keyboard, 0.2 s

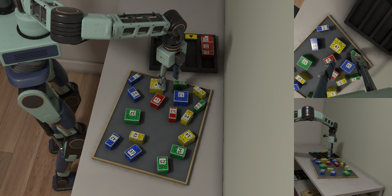R 103 1194 1020, 1 100 0, 69 -1 72, 62. Base. Camera 1288, 1 79 62, 100 -2 0

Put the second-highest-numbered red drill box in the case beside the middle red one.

> a23 f5 s27 q6
